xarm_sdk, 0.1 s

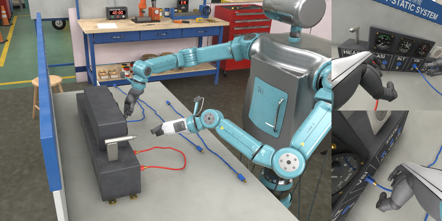R 620 -303 76, 32 65 -68, 9 -74 -67, 24, tips 17 20 107, 17 74 107, 6 44 74. L 542 -84 116, 15 -81 -57, -98 -18 0, 24, tips 17 -20 106, 16 -74 107, 6 -43 75. Base. Camera 905 888 710, -33 -84 -44, -93 35 2
right.set_servo_cartesian([620.1, -302.8, 76.5, -135.7, -17.1, -9.4])
right.set_gripper_position(214)
right.move_thumb(16.6, 19.7, 106.6)
right.move_index(16.6, 74.3, 107.4)
right.move_middle(6.0, 43.5, 73.8)
left.set_servo_cartesian([542.4, -84.4, 116.0, -180.0, -55.1, -79.8])
left.set_gripper_position(211)
left.move_thumb(16.6, -19.9, 106.4)
left.move_index(16.4, -74.2, 107.5)
left.move_middle(6.4, -43.3, 74.5)
base.move(0.0, 0.0, 0.0)

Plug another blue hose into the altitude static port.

right.set_servo_cartesian([595.7, -297.6, 89.8, -139.3, -18.0, -0.1])
right.set_gripper_position(220)
right.move_thumb(16.8, 18.8, 107.0)
right.move_index(16.8, 74.2, 107.7)
right.move_middle(6.0, 43.5, 73.9)
left.set_servo_cartesian([542.0, -84.5, 116.3, -180.0, -55.0, -79.8])
left.set_gripper_position(212)
left.move_thumb(15.8, -19.4, 106.1)
left.move_index(16.0, -74.8, 106.9)
left.move_middle(6.3, -43.2, 74.4)
base.move(0.2, 0.0, 0.0)
